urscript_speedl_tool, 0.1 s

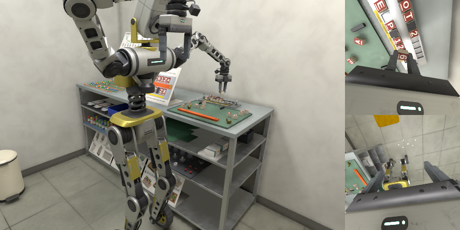R 11 59 750, 0 100 0, -64 0 -77, 110. L 381 372 1605, 0 100 -1, 97 0 25, 25. Base. Camera 1326, 1 34 94, 100 -2 0

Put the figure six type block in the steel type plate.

speedl(in_tool([0.000, 0.000, 0.000, 0.00, 0.00, 0.00]), a=5) # right
rq_move(0) # right
speedl(in_tool([0.047, 0.098, 0.046, 0.02, -0.02, -1.46]), a=5) # left
rq_move(221) # left
set_base([0.000, 0.000, 0.00])
